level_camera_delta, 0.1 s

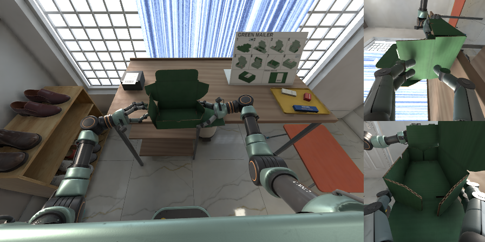R 83 535 455, -95 31 -3, -4 -3 100, 126, tips 0 -70 145, 12 79 143, -12 77 144. L -170 477 431, 92 2 39, -3 100 0, 36, tips 0 27 146, 12 -26 147, -12 -27 147. Base. Head -2 52. Camera 1340, 0 79 61, 100 0 0

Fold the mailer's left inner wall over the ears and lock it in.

R500500500500500500490t500513503i500495502m500483505 L514494507500500503501t500500500i500500500m500500500 B500500500 E500501
